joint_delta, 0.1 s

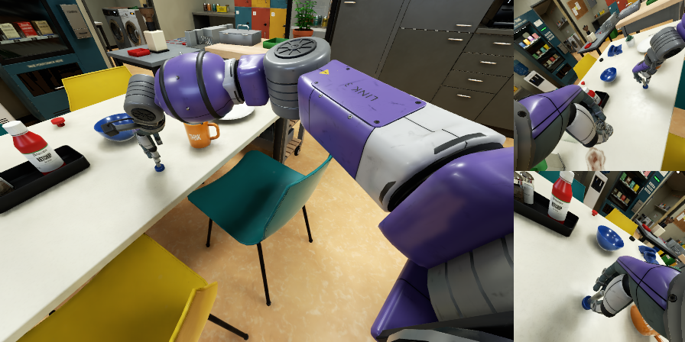R joints 132 28 -107 72 -111 53 -124, 717 -130 52, 0 0 -100, 100 -1 0, 17, tips 15 31 124, 23 63 125, 6 63 125, -10 40 66. L joints 128 42 -56 97 75 -93 31, 588 148 278, 0 0 -100, -94 34 0, 18, tips 15 -29 124, 24 -61 125, 6 -63 125, -10 -42 56. Torso joints 257. Base. Head -42 43. Camera 191 -55 403, 54 -49 -68, -67 -74 0

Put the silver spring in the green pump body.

R495499498499495496504501t500500500i500500500m500501501r500500500 L500500500500500500500485t501492498i499504499m500504498r500500500
